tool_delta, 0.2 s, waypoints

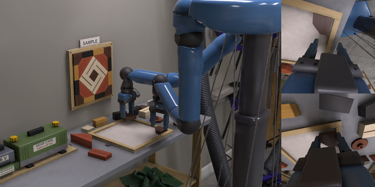R -71 794 2159, 0 100 0, 64 0 77, 56. L 95 782 1967, 1 100 1, 80 0 -59, 64. Base. Camera 852, 0 30 95, 100 0 0

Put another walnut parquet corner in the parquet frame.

R499501507500500500490 B500500500
